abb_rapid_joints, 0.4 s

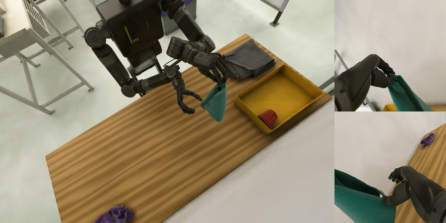R joints 29 0 -54 96 126 75 -27, 549 28 1059, 90 43 -10, 43 -90 0, 56, tips 15 11 125, 21 82 125, 4 83 125, -12 83 122, -27 84 109. L joints 63 8 -45 102 -26 -94 49, 601 96 1263, 72 26 -64, -60 -22 -77, 0, tips 11 -37 125, 21 -51 126, 5 -53 126, -13 -47 122, -28 -49 110. Torso joints 372. Base. Camera 824 -199 1786, -41 11 -91, 52 84 -14
T_ROB_R: MoveAbsJ [28.5,0.2,-54.4,96.3,125.9,75.2,-27.5], vmax, fine, tool0;
T_ROB_R: g_MoveTo 56.0;
T_ROB_R: Set_thumb [15.2,11.4,124.7];
T_ROB_R: Set_index [20.8,82.3,125.4];
T_ROB_R: Set_middle [4.2,82.5,125.2];
T_ROB_R: Set_ring [-12.2,83.0,121.6];
T_ROB_R: Set_little [-27.3,84.3,109.0];
T_ROB_L: MoveAbsJ [62.6,7.8,-45.3,102.3,-25.7,-94.2,48.5], vmax, fine, tool0;
T_ROB_L: g_MoveTo 0.4;
T_ROB_L: Set_thumb [11.2,-36.8,124.5];
T_ROB_L: Set_index [20.9,-51.5,125.8];
T_ROB_L: Set_middle [4.7,-52.9,126.1];
T_ROB_L: Set_ring [-12.7,-47.1,121.8];
T_ROB_L: Set_little [-28.1,-49.1,109.5];
Set_torso [372.1];
Set_base [0.0,0.0,0.0];

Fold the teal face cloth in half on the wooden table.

T_ROB_R: MoveAbsJ [34.8,-1.5,-57.4,88.2,128.8,76.1,-22.8], vmax, fine, tool0;
T_ROB_R: Set_thumb [15.3,10.7,124.7];
T_ROB_R: Set_index [20.8,82.5,125.4];
T_ROB_R: Set_middle [4.3,82.4,125.2];
T_ROB_R: Set_ring [-12.2,82.8,121.6];
T_ROB_R: Set_little [-27.2,84.4,109.0];
T_ROB_L: MoveAbsJ [62.5,7.8,-45.3,102.3,-25.8,-94.2,48.6], vmax, fine, tool0;
T_ROB_L: g_MoveTo 0.0;
T_ROB_L: Set_thumb [17.7,-64.8,112.9];
T_ROB_L: Set_index [19.4,-34.9,118.4];
T_ROB_L: Set_middle [4.2,-43.9,121.1];
T_ROB_L: Set_ring [-12.7,-46.9,121.7];
T_ROB_L: Set_little [-27.6,-49.4,109.5];
Set_torso [373.0];
Set_base [0.1,-0.2,0.0];
